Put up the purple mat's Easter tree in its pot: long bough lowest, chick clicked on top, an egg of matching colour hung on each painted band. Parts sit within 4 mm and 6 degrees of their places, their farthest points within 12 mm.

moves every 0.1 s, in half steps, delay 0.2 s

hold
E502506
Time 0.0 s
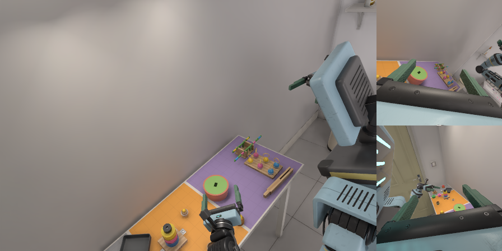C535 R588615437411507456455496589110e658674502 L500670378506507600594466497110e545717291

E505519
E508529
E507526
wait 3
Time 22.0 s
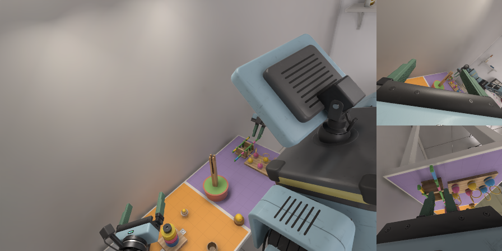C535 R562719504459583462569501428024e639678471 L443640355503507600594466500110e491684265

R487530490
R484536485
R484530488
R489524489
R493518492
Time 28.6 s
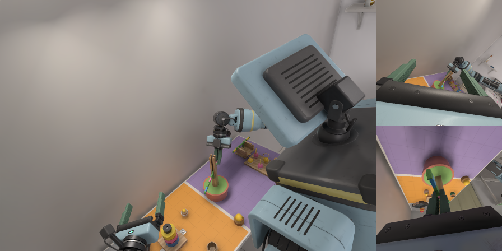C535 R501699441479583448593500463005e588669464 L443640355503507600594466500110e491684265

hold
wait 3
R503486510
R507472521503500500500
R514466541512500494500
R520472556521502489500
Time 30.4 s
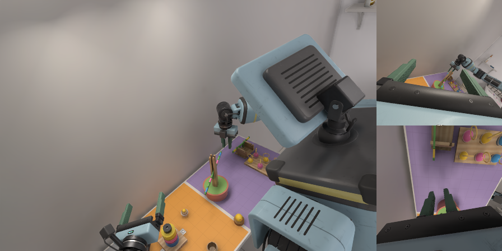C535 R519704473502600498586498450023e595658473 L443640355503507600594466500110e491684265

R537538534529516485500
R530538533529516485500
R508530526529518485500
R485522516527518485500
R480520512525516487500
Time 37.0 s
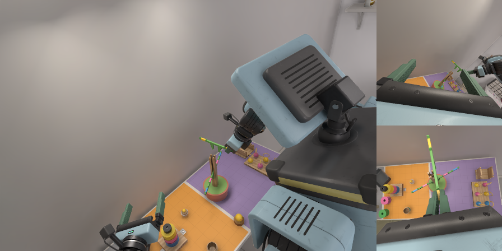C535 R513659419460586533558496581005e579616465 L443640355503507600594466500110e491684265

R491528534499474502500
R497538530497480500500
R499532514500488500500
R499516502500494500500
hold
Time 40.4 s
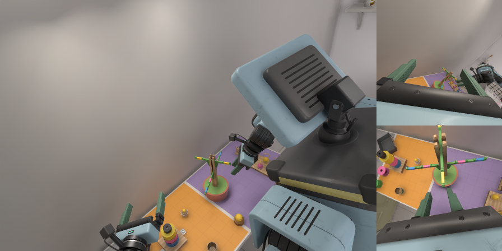C535 R518687416449586509522503598045e589635474 L443640355503507600594466500110e491684265

R509576433496480505500e480556480
R507572429499482504500
R508566428502486504500
R512562429505488504500
R508556443506492505500
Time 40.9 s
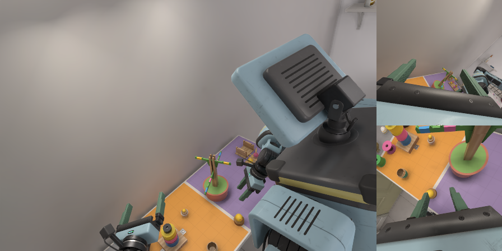C535 R521708399446584496503507600051e587651470 L443640355503507600594466500110e491684265

R499550462509496505500e473536464
R492540481508498503500e480520474
R488526493
R493512499502500501500
R497504500
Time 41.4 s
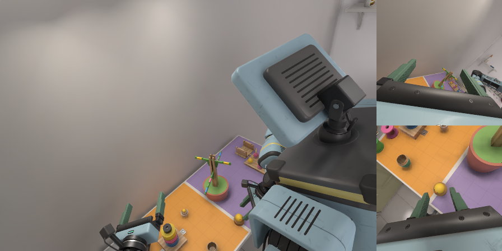C535 R521721388443582498497500600051e579663460 L443640355503507600594466500110e491683265

hold
hold
R492512501
R482526501
R477532500
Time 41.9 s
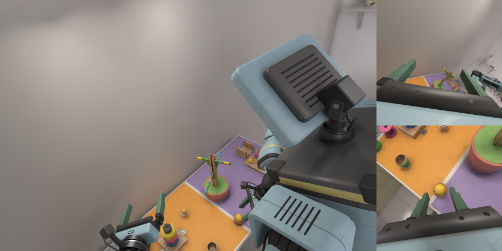C535 R520723388443582499497500600051e578664459 L443640355503507600594466500110e491683265

R478530498
R486524499
R490516500
R494508501
hold
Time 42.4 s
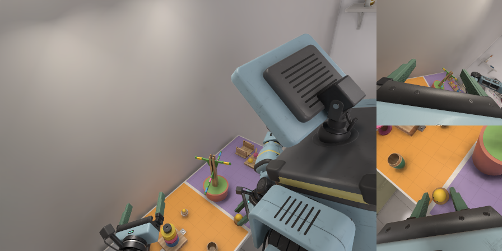C535 R515730388443582499497500600051e578667457 L443640355503507600594466500110e491684265

R500500500
R500500500500500500476
hold
hold
hold
R500498500
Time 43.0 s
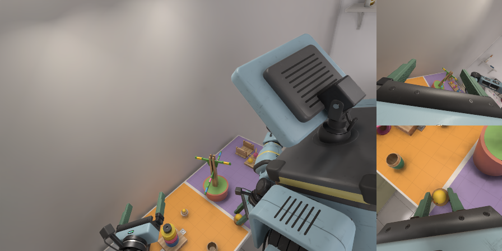C535 R515731388443582499497500600034e578668456 L443640355503507600594466500110e491683265

R500486500
R499470502500504500497e490480503
R495452506503514500497e483474499
R490434513506522502500e476474492
R488416516508528503500e471468488
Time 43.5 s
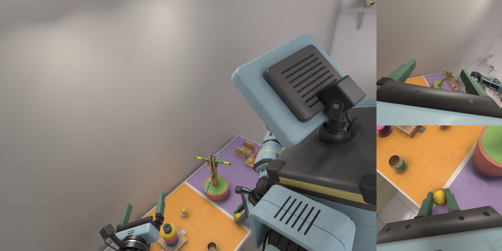C535 R515728388443582499499500600030e577666457 L443640355503507600594466500110e491684265

R484402521509532502500e467460487
R482396524507530501500e470454490
R482398529506526502500e476450494
R480398535503520502500
R481402541502516501500
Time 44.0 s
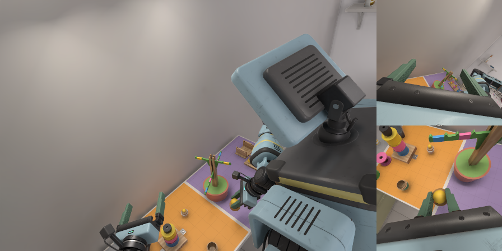C535 R511702393444580520526494596030e569654454 L443640355503507600594466500110e491684265

R481406551502514501500
R480412558500510500500
R475416564497504500500
R472424569494500501500
R468434574494498501500
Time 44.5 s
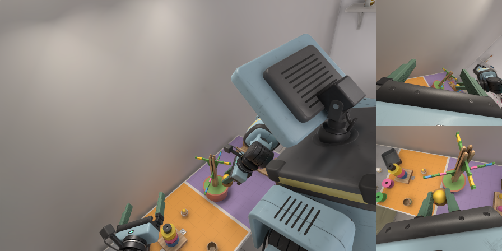C535 R506677406446580527537493592030e571641460 L443640355503507600594466500110e491684265

R464444576494494501500
R463460570494492501500
R468476561494492501500
R479498540496494499500
R488514521
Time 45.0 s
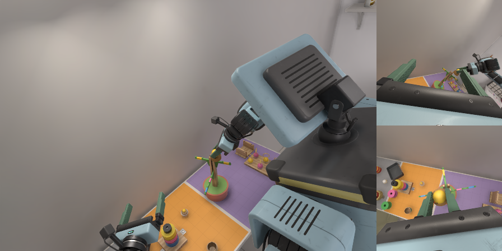C535 R498662424445581521534498594030e579636467 L443640355503507600594466500110e491684265

R494514508497498500500
R499506502
hold
hold
R498510499503500502500
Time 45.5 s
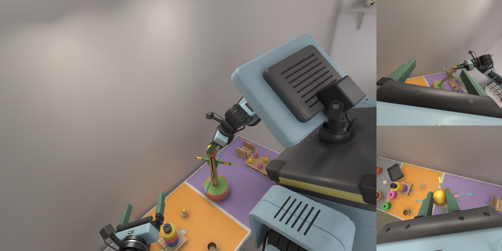C535 R495663430445582517531501595030e582638469 L443640355503507600594466500110e491684265

R498520499
R500524497
R500522500e502506501
R500524500e503506502
R500524500
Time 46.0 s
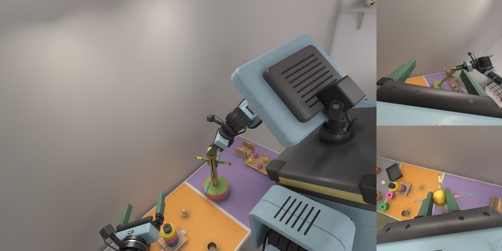C535 R494667429444581518531500595030e582639469 L443640355503507600594466500110e491684265

R500522500
R500526500
R500534500
R502538501
R502538501499500494506
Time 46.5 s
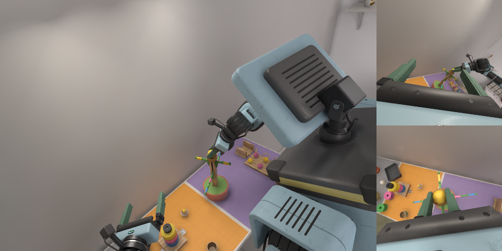C535 R494670429443580519531500595030e582641469 L444640354503507600594466500110e491684265

hold
hold
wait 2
R499524502
R499510502
R499506502
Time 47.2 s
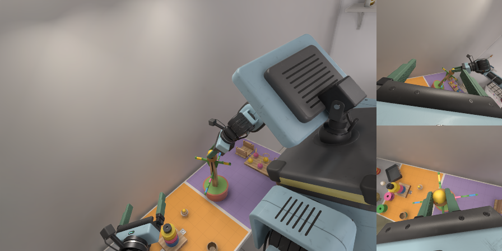C535 R494670429441578519531500595030e583642469 L444640354503507600594466500110e491684265

R500502500499500494521
hold
hold
hold
R501500498
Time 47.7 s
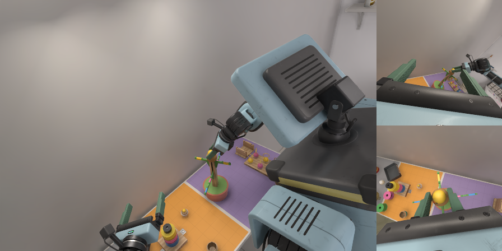C535 R494670429444580519531500595047e582641469 L443640355503507600594466500110e491684265

R510486497
R524474496500500500494
R546474506504502498500
R568492520509504495500
R576524536512506491500
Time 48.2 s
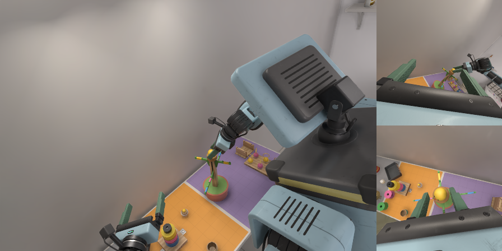C535 R496667429444581519531500595046e583639470 L443640355503507600594466500110e491684265

R578554550513506490500
R574568558511506489500e566520529
R573570559511506489500
R572568558514504488500
R574570558514504485500
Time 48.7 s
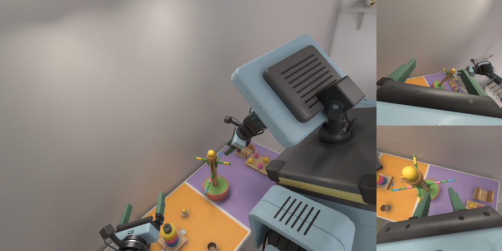C535 R516675439451582529535488593045e597641477 L443640355503507600594466500110e491684265

R574566558514504485500
R574566558512506484500e564514512
R576564559513506483500e563510511
R576562559513504483500e564512506
R579562558513504480500e562510505
